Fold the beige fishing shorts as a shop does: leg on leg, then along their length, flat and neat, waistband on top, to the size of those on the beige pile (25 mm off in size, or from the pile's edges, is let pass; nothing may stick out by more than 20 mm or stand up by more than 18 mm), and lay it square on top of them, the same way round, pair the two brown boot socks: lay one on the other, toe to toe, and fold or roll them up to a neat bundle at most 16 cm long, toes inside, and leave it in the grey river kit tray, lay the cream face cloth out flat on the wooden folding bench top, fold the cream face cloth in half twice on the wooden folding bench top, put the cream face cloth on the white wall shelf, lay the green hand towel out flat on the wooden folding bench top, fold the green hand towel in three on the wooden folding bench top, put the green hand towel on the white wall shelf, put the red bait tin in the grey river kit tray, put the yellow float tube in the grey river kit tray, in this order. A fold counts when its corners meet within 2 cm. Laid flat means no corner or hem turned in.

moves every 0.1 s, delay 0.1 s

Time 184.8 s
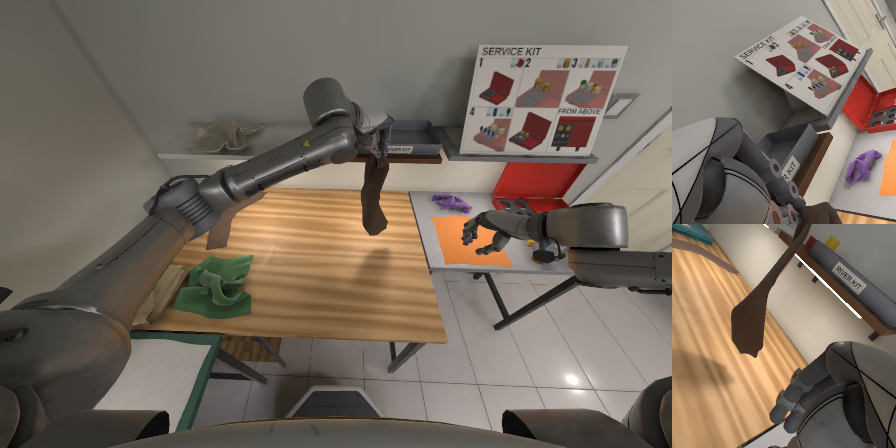C548 R594621341495600508450491586020t516532634i525568635m506569636r489570631e651526254 L530579387525594523432534435000t517457634i526447636m506447636r489448632e424577329 E500548

Lt506457475
Lt506457475
Lt506457475
Lt506457475
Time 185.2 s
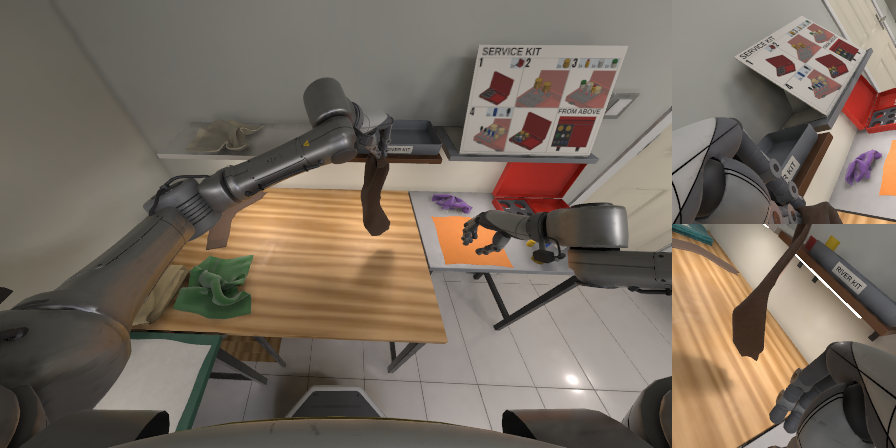C548 R594621341495600508450491586020t516532634i525568635m506569636r489570631e651526254 L530579387525594523432534435000t517457634i526447636m506447636r489448632e424577329 E500548

Lt506457475
Lt506457475
Lt506457475
Lt506457475
Lt506457475
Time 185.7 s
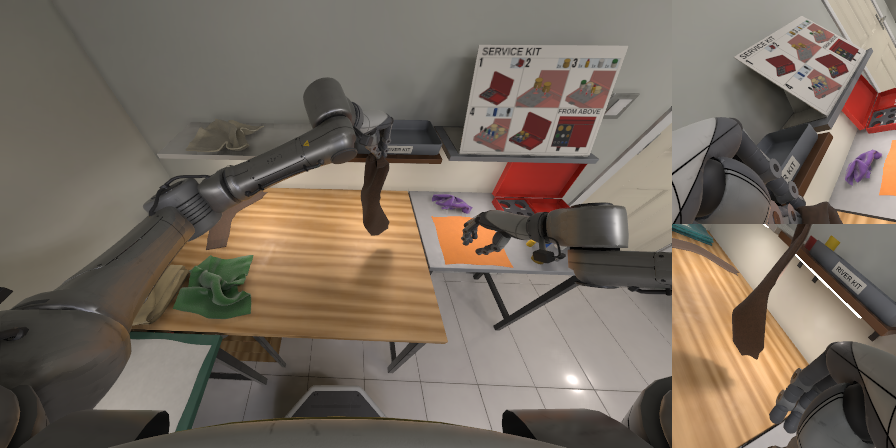C548 R594621341495600508450491586020t516532634i525568635m506569636r489570631e651526254 L530579387525594523432534435000t517457634i526447636m506447636r489448632e424577329 E500548

Lt506457475
Lt506457475
Lt506457475
Lt506457475
Lt506457475
Lt506457475
Lt506457475
